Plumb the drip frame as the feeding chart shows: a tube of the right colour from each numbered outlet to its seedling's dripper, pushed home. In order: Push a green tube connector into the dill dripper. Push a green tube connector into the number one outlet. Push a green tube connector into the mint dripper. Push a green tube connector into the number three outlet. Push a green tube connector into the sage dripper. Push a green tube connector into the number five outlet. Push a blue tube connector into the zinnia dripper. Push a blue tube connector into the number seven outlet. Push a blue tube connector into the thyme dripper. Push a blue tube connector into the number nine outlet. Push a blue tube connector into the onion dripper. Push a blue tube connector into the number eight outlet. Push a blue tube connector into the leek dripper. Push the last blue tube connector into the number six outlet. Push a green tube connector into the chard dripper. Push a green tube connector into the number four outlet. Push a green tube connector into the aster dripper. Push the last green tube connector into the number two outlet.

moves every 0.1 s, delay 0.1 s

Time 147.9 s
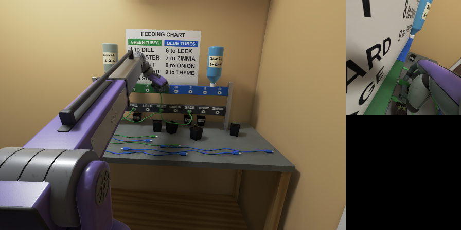C516 R481545515504592539599500489000t515537604i519559603m507532572r492528565l483531557e450507472

hold
hold
hold
R499500500500500500500t503513493i503488493
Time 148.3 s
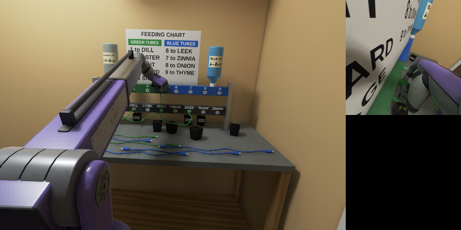C516 R481545516504592539599500489000t515537604i519559603m507532570r492529565l483531557e450507472

R500499497t500502499i500498499
R501498497t500499500i500501500r500500501
Rr500499500
R500496497t499499500i500500499r500500499
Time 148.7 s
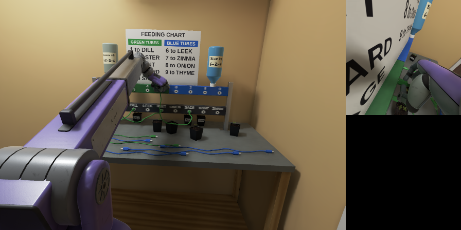C516 R480545516504592539599501489000t516536605i519561604m507532570r492529565l483531557e450506471

R500494496t499499500i500500499r500500499
R500490495t500496500i500503500
R500488494t501492499i499507501m500502505r499501504l499501504
Rt502494499i499505501m500502507r499501506l500500508
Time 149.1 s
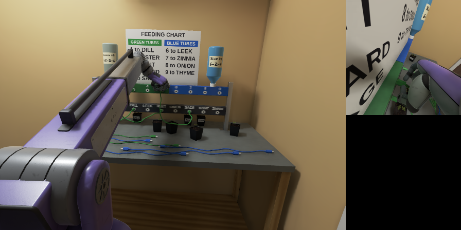C516 R480543515504592539599500489000t515534605i518562604m507532570r492529565l483531557e450505470

Ri499503501m500502512l500500510
R501499499m500501507r500500506l500500506
Rm500502505r500500505l500501504
R501498497m500501503r500501503
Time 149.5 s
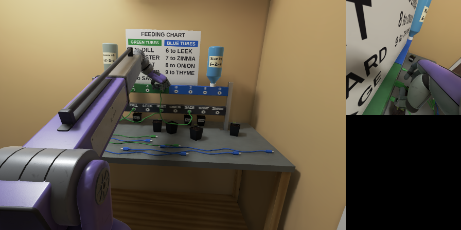C516 R480541514504592539599500489008t517528604i518568605m507534581r492530573l482531565e450503470

R502493490500502500500r500501503l500501502
R504488482500505500500m499501503r500501502l500501502
R511487473500509500500m499501503r500501502l500500504
R519489467500513500500
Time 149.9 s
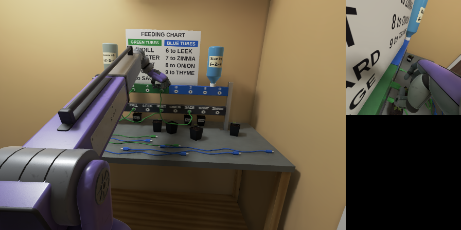C516 R481539510505592539599500486008t517528603i518568605m507535584r492530577l482532568e450501467

R528496464500516500500l500500501
R533502464500518500500m500500502l500500501
R537508464500519499500
R538512465501519499500
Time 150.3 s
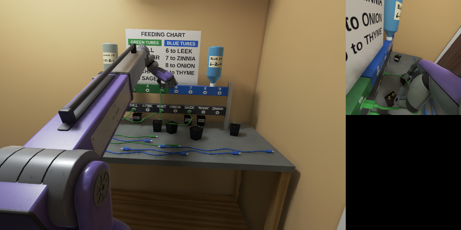C516 R493537496513592537593501465009t517528603i518568605m506536586r492531578l482532570e457500461

R538515465501519499500
R536517465500519499500
R534519464500518499500
R534521463501518499500
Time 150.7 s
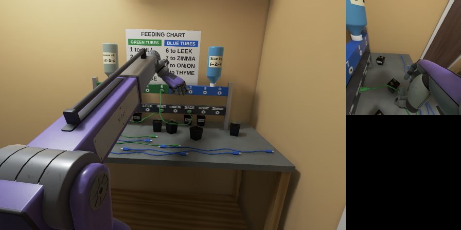C516 R509544482524591533580500441009t517528603i518568605m506536587r492531578l482532570e469506456

R534523464501519499500
R533524466500519499500
R532526467500519499500
R532526468500518499500
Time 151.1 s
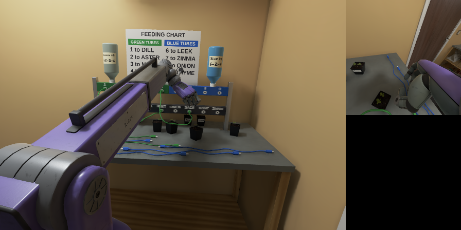C516 R524554468533590527562501421009t517528603i518568605m506536587r492531578l482532570e482515450

R533527469500519500500
R533527472500519500500
R535529472500519500500
R535529473500518500500
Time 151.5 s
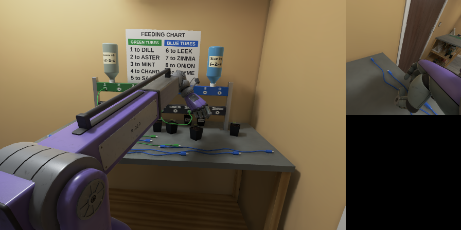C516 R538566455540590517538501407009t517528603i518568605m506536587r492531578l482532570e496526448

R535529474500518500500
R534529476500518500500
R531526479499515500500
R526523482499512500500
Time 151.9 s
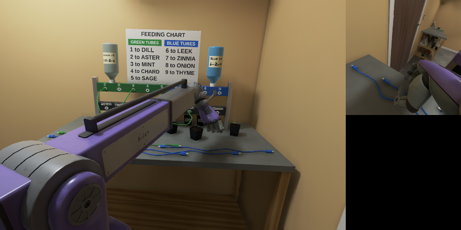C516 R556580443544590504509501400009t517528603i518568605m506536587r492531578l482532570e519539446

R520517487500508500500
R514512491500505500500
R507506495500503500500
hold
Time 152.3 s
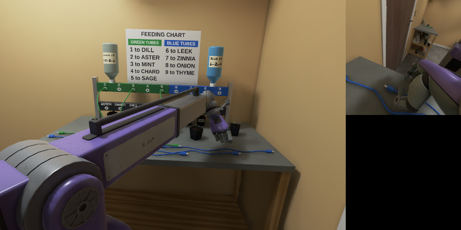C516 R563587439544590499498500400009t517528603i518568605m506536587r492531578l482532570e526544445

hold
hold
hold
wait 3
R503507499500497500500
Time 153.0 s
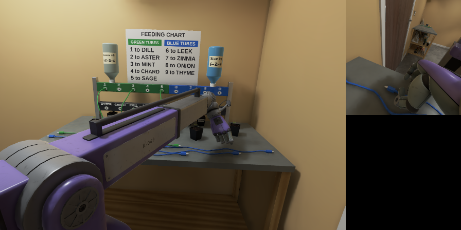C516 R564588439544590499497500400009t517528603i518568605m506536587r492531578l482532570e526545446

R507515499500495500500
R513524498500495500500
R516528498500496499500
R512524499500497499500
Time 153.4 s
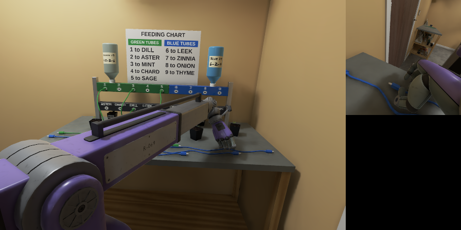C516 R569597439544590501504500400009t517528603i518568605m506536587r492531578l482532570e529553444

R507515499
R503509499
R501505499
hold
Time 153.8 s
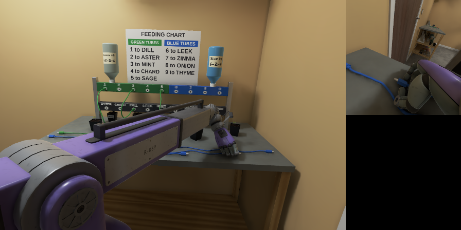C516 R571602439544590502505500400009t517528603i518568605m506536587r492531578l482532570e530557444

Rt500500501
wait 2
Rt500503500i501497500
Rt500505500i501495500
hold
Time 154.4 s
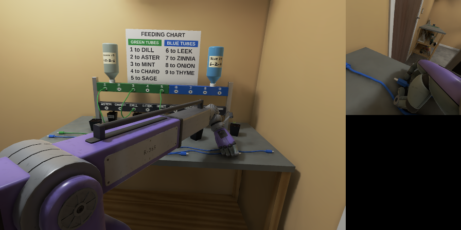C516 R570602439544590503505500400008t518528604i518566605m506536587r492531578l482532570e530557444

Ri500495499
Rt499504499i500495499
Rt499504499i500495499
Rt499505499i501495499
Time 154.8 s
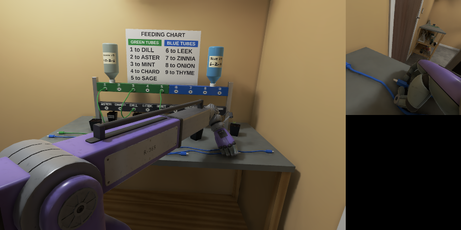C516 R570602439544590503505501400003t518530605i519560604m506536587r492531578l482532570e530557444

Rt499502499i500500499
Rt500508496i501492495m500500498r500499498l501500499
Rt501516491i503485490m500498496r500499496l501499496
Rt503522487i505480485m500498496l502499496
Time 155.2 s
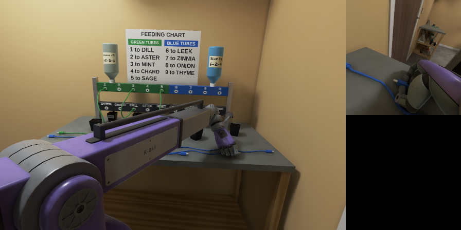C516 R571602439544590502505500400000t518534604i519557603m506535585r492531577l482532569e530558444

Rt502520488i504482487m500498496r500499496l502499496
Rt502521487i504482487m501498496r500499496l502500496
Rt502521486m501498496r500499496l501499496
Rm500499496r500499496l501499496
